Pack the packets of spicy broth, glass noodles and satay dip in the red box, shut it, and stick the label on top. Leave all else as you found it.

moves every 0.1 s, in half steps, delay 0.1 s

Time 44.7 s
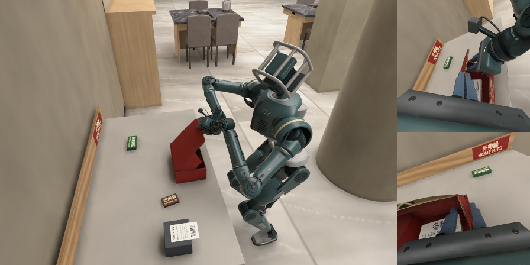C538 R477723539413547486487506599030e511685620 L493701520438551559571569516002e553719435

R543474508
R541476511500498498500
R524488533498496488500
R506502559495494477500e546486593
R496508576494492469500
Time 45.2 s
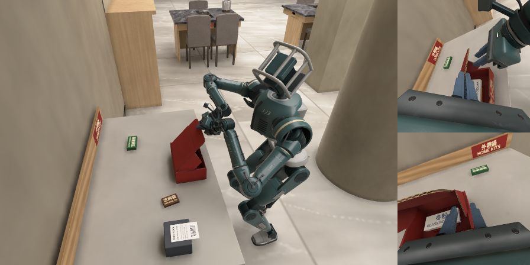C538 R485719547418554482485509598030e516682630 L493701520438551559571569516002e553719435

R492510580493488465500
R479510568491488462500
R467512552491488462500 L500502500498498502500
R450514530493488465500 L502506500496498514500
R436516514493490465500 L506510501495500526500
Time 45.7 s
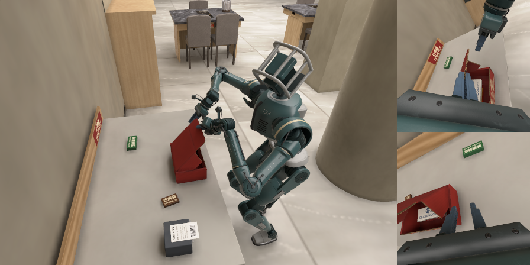C538 R478722563442576470479522595030e533681650 L494701520435549558568572515002e554720435

R426516498493490465500 L506512501494500533500
R421518488493488465500e455494456 L506510501493500535500e532526486
R420518477493488465500e445496440 L506510501493500535500e536526487
R425516470493488465500 L504510501495500538500e540532491
R433518457493490465500 L504510501495500538500e541536493
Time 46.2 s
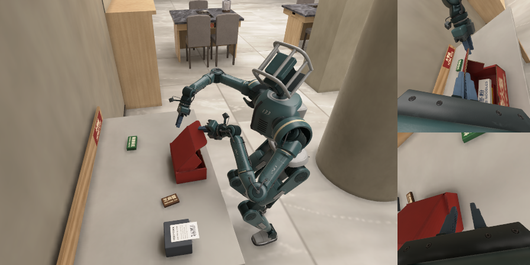C538 R458726559474587459478536591030e521681638 L495704520423532555544589510002e562728432

R440516448494490467500 L504510501495500538500e543536496
R451516441494490469500 L504510501495502536500
R458516438494492471500 L504510501496502534500
R468526439495494475500 L502508500496500532500
R480544439496494481500 L500510500496500534500
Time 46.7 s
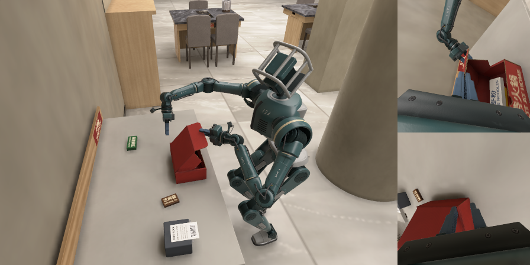C538 R446731543504588453482547586030e508685607 L496708521417511554515599503002e572736432

R491560442497496490500 L498512500495500538500
R502568452499500496500 L498512500495500538500
R512562467 L498512500495500538500e544536516
R520544483 L496510499495500538500e544538522
R519522492 L494512499495500538500e546542534
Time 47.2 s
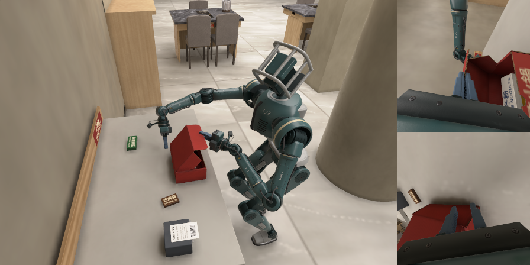C538 R447746531510587451483550585030e506692595 L496711521417490555486599497002e581743434

R510508497500500500500 L494510499495500536500e545544542
L496508499498500528500e535536539
L498504500
L502500500501498504500
hold
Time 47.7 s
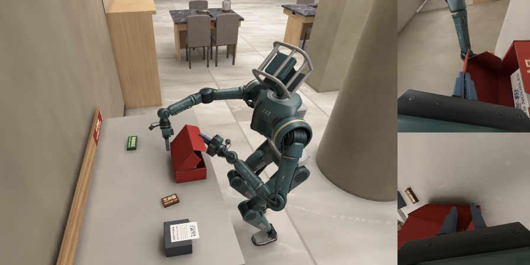C538 R449748531510587451483550585030e507694597 L494714520421475556466594492002e589751441

L500498500
R502500500 L501504496505500495540
R508500503 L506512489509500481540
R510500503 L506524487510500471540
R508500501 L503528492509500465540
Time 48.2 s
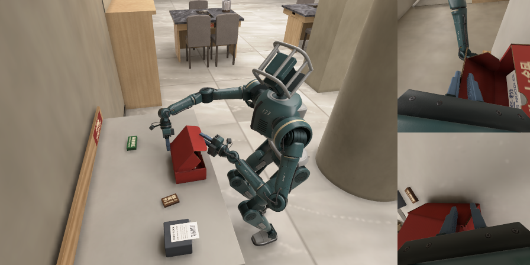C538 R450748531509587451483549585030e507694599 L496716519418483555477597496026e590749438

R506500501 L500528498507500463539
L500528500507500465500
L502530500507500463500e479476479
L502532500507498463500e476478483
L504528501505496462500e475482489
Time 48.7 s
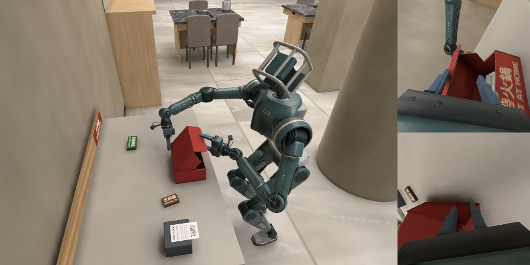C538 R451747532509587451483549585030e507694600 L497722519416504554507600503065e586744433

L504524501505496462500
L504520501505498462500
L504518501505498462500
L502518502505498462500
L502516502505496462500
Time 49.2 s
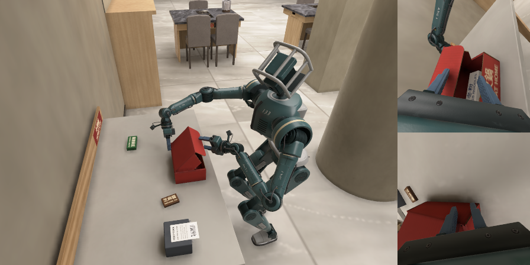C538 R451747532509587451483549585030e507694600 L498727519420528552538592509065e580740431

L504516503504496466500e469484502
L506518501504498470500e476484501
L504522501501498474500
L502524500501498480500
L500526500500498486500
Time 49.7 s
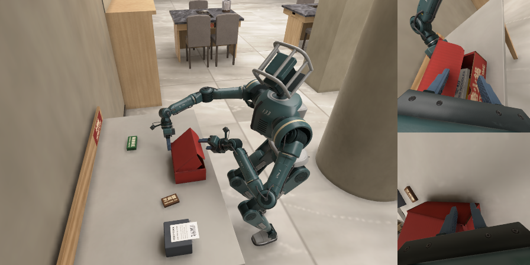C538 R451747532509587451483549585030e507694600 L500731520428546552560579514065e573737432

L500530500499496490500
L502536502
L504540503
L506542503
L504542501
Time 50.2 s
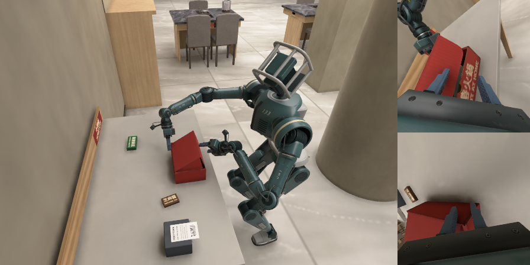C538 R451747532509587452483549585030e507694600 L502740520429550551564575515065e577740433

L502534500
hold
hold
L494514499
hold
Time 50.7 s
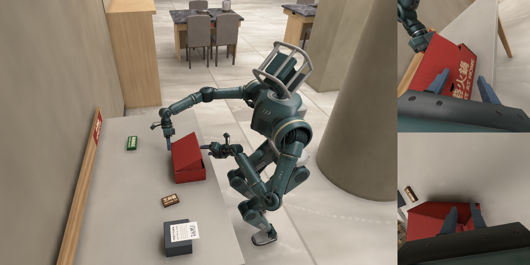C538 R451747532509587451483549585030e507694600 L503743520429548551563576515065e580741433

R498486500500500500470 L494512499499498494472
R496456497 L494510499
R497428496
R501414494
R523420481498500500500
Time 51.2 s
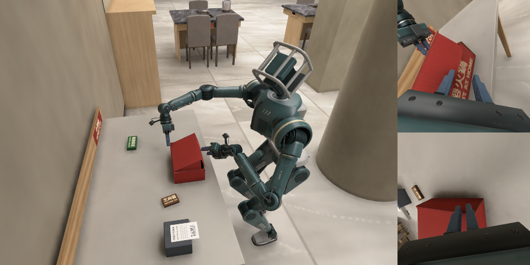C538 R450737531509587451483550585007e507690600 L503744520430550550564575515038e579742433

R555438463496500497500
R579456452494500497500 L510496497500500500500e503492490
R588464445492500497500 L533486494500500502500
R592468444492500497500 L536480468497500504500
R594470444492500497500 L519482430497498506500
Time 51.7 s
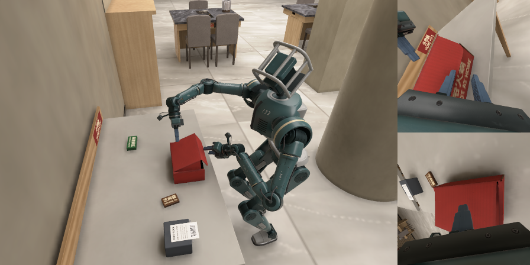C538 R468722520510585448484553583000e508683607 L507742519429550550564576515037e581741432

R589478449494500499500 L501486401497496510500
R584496457494500499500e503488508 L494488392494496511500e567426418
R568520473 L494488392494496511500e568414424
R546542490498500498500 L494488394496496512500e569408436
R526554499 L494488394496496512500
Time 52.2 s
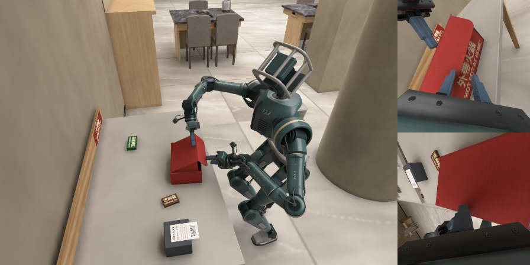C538 R489721509510582444485557581000e508680610 L508738493424545546556582513037e597725414

R514556502 L494488394495498509500
R508550503 L494488394494498511500
R504546503 L494488394496496512500
R502536502 L496490409497496510500
R500524502 L497490431497498508500
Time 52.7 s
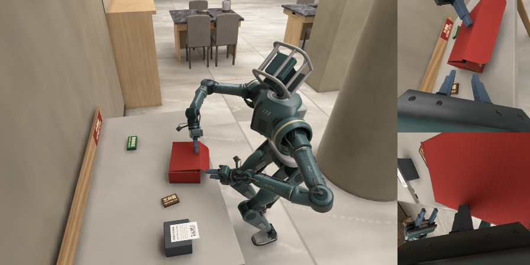C538 R492734509511582444485557581000e509686611 L507734465418539542547588511037e613700404

R498514502 L496496451497498504500
R498512502 L498496455497498504500
R498516502 L498496453497498504500
R498516502 L498496455499498504500
R498516502 L496498467499498504500
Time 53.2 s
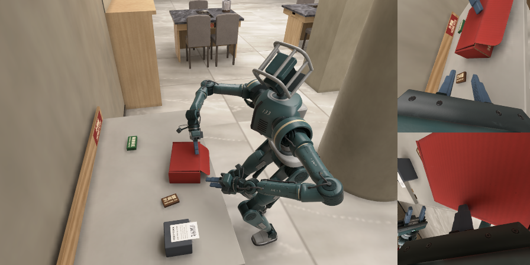C538 R492736509511582443485558580000e509688612 L507732450415535540542590510037e618686403

L495498475
L495498477
L495498475498500502500
L497498475
Re500504498 L497498475500500502500e482448502
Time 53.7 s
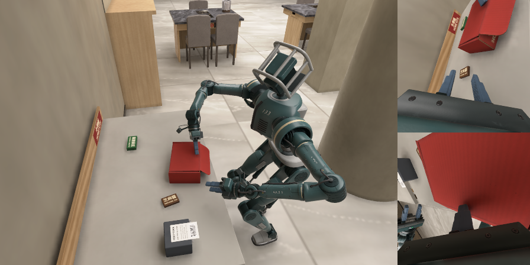C538 R492737509511581443485558580000e509688612 L506731444414534539540591509037e619682403

L497498475500500502500
L495498461497498504500
L493492430497498508500
L495490402497496510500
L496490395497496510500
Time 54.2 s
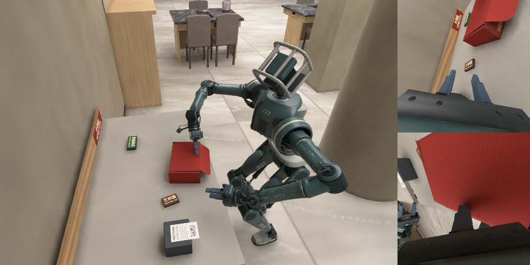C538 R492737509511581443485558580000e509688612 L506730432413530538536593508037e615671404

L496490393496496512500
L496490395494496511500
L495490400495496509500
L495490417497498508500
L496494439497498506500
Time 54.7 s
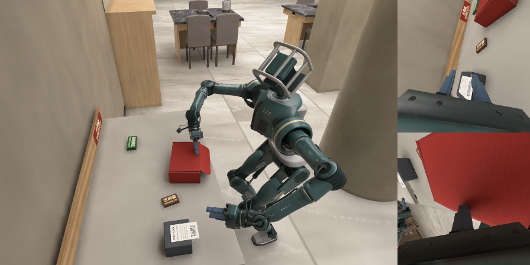C538 R492737509511581443485558580000e509688612 L505726403409523534526597505037e612669404

L498498469
hold
L498502500
hold
R498506502502500500530 L500502512500502500508
R498484502 L507502541502506502500
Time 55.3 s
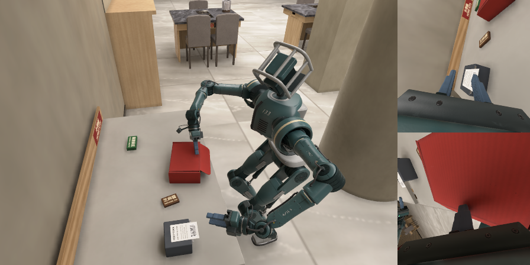C538 R492737509511581443485558580000e509688612 L505725399408522533524597504037e612670404

R493460507 L513500572501508504500
R484440518500502500500 L519498597501512506500
R472442533498504500500 L524498608501514506500
R453458552494506499500 L525502614501516506500
R441476569494508499500 L525500614501516506500
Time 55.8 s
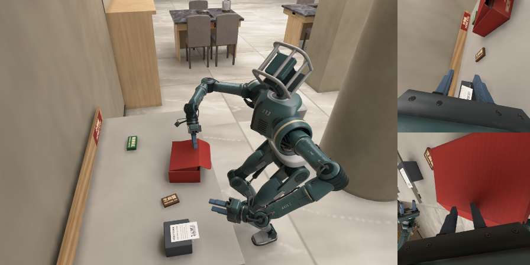C538 R487725515510581442486558580030e510684617 L509726421411518542521598503045e616669405

R436484576494508499500 L524500612501514506500
R434486576494508499500 L526500612501514506500
R430492573492508499500 L524504612501516504500
R425506565492508499500 L522506608501516504500
R421526550494510499500 L519508603501514506500
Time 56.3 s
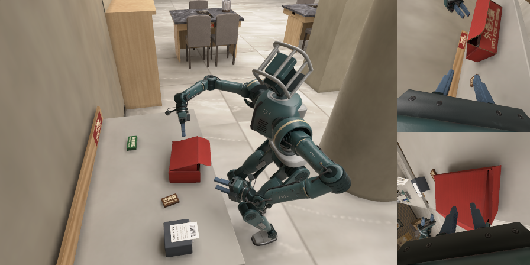C538 R469722534506577436493564577030e514687626 L515727452417513554516599501045e618676404

R421544534494510501500 L515510601501514506500
R425560516494508501500 L511512598501514504500
R436568500494508501500 L510516596501514504500
R456570478496506499500 L508516592501512506500
R474566464498504500500 L508516592499512506500
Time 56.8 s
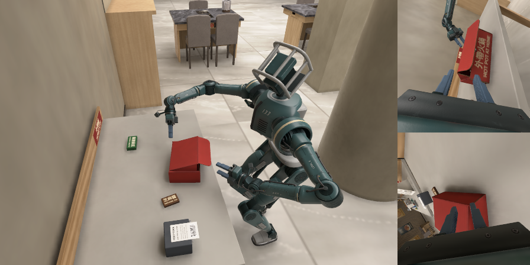C538 R452733540502573432498568573030e512694620 L518730476423509563512599501045e618695404

R490560454 L508518594499512504500
R504550456 L508518594501514504500
R516534468 L508516592501514504500
R521518481e503500506 L508518592501512504500
L508518592501512504500
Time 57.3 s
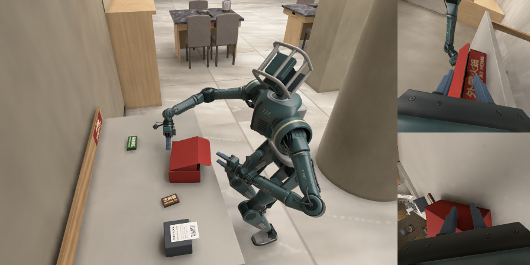C538 R450748530501573431500569573030e510701611 L520735501431505572507600500045e612722411

L509516588499512504500
L506514579499512504500
R500500500 L506512559500508502500
L504506531500504502500
hold
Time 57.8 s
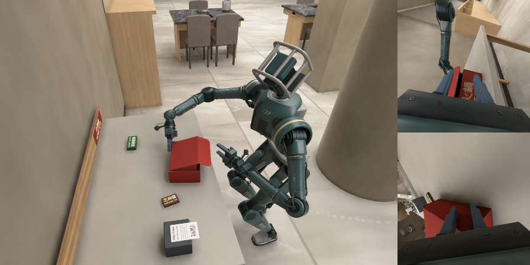C538 R451749529501573431500569573030e510700612 L522739524438502578504600500045e605740424

hold
hold
hold
L492500497500500512500
L484498496501500526500
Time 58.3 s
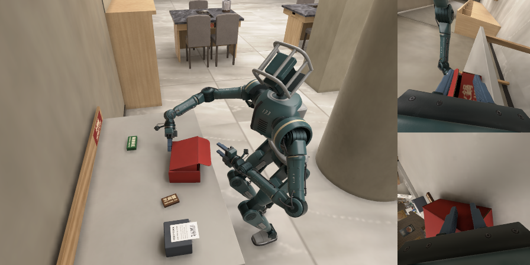C538 R451749529501573431500569573030e510700612 L521739523438500579500600500045e604739423

L482496496500500532500
L482496498500500532500
L482494498500500532500
L478494497500500532500e479506507
L468490496501500526500e472506510
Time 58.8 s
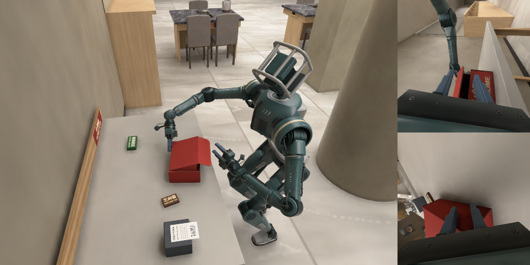C538 R451749529501573431500569573030e510700612 L517738522440484579473596500045e599738423

L460486497500500516500
L456482498499500508500
L460484501
L474490501
hold
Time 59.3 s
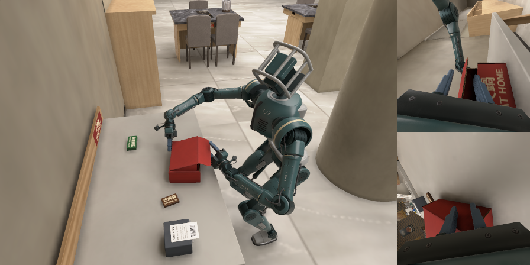C538 R451749529501573431500569573030e510700612 L506734522443477579462593499045e590738425

hold
hold
L500500500500500500460
L500500500500500500460
L500500500500500500460
L500500500500500500467
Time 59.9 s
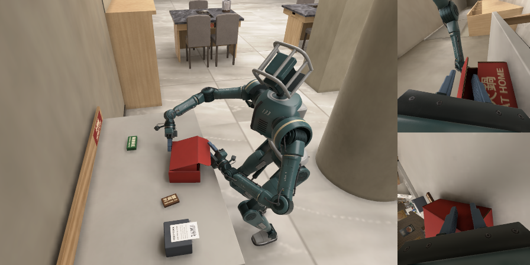C538 R451749529501573431500569573030e510700612 L506734522443477579463593499029e589738425

hold
hold
hold
hold
L498490498
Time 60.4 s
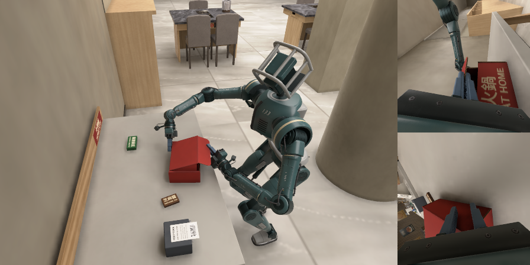C538 R451749529501573431500569573030e510700612 L506734522443477579462593499002e589738425

L495470495
L487452494502500500500
L478448495
L470448498502498500500
L466450500502498498500
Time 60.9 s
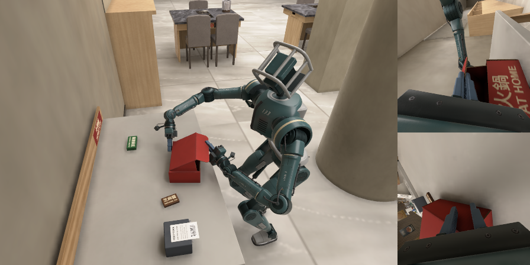C538 R451749529501573431500569573030e510700612 L502724521443478579463593499002e584734423

L466454500
L466460498502500500500
L474472499502500500500
L488486500
hold
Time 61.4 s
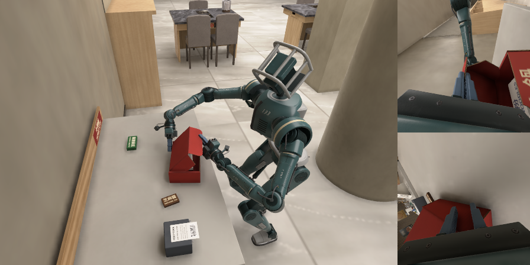C538 R451749529501573431500569573030e510700612 L494715521442479579465594499002e577729423

hold
hold
hold
R504500501 L492500499502500516500
R508500501 L484500498502502529500
R508502501 L480502497502502533500
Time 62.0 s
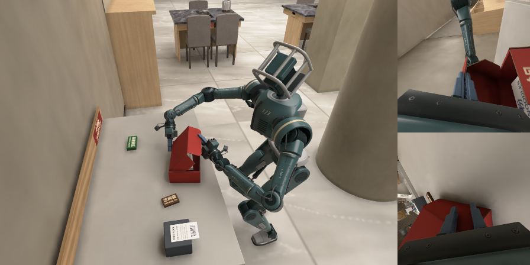C538 R452749529501573431500569573030e510700613 L492715521445473579456590500002e575730424

L482502500502502529500
R504500499 L490502501502500516500
hold
hold
hold
L486508500500500486516
